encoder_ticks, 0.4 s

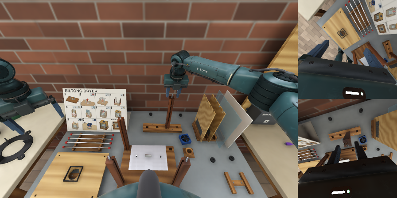R joints 88 19 -90 61 -97 82 -136, 618 -128 319, 15 0 -99, -3 -100 0, 44. L joints 46 73 -32 112 84 -108 71, 390 388 372, 0 0 -100, 63 -77 0, 110. Torso joints 494. Base. Head 0 40. Camera 114 0 712, 77 0 -64, 0 -100 0
3044,2265,1021,2738,943,2976,496,44,2568,2874,1681,3318,2999,821,2855,110,494,0,0,2048,2049,2503

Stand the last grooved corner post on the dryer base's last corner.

2988,2235,1004,2669,921,2915,472,44,2567,2874,1681,3318,2999,821,2855,110,494,0,0,2048,2050,2503
